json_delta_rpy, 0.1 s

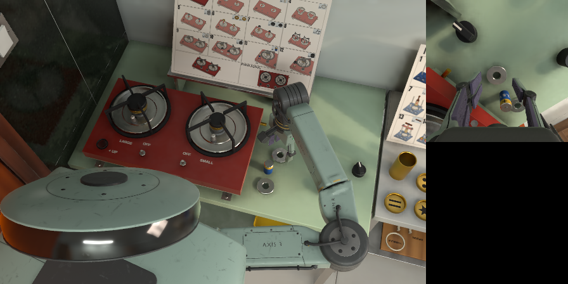R 642 -122 813, 0 0 -100, -58 -82 0, 62. Base. Camera 32 -237 1918, 43 24 -87, 41 -91 -5

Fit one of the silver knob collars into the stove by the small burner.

{"arm": {"position": {"x": 0.0, "y": 0.0, "z": -5.9}}}
